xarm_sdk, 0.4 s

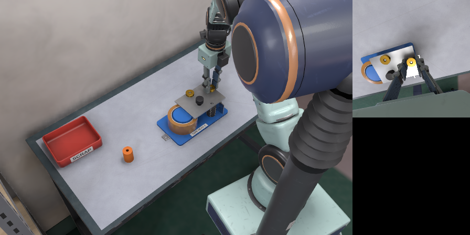R 499 -103 90, 1 0 -100, 18 -98 0, 27. Base. Camera -235 428 997, 56 -30 -77, -47 -88 0
arm.set_servo_cartesian([498.5, -102.7, 89.8, -180.0, -0.4, 10.5])
arm.set_gripper_position(164)
base.move(0.0, 0.0, 0.0)

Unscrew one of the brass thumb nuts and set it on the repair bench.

arm.set_servo_cartesian([498.4, -102.5, 90.9, -180.5, -0.1, 65.6])
arm.set_gripper_position(105)
base.move(-0.1, 0.0, 0.0)
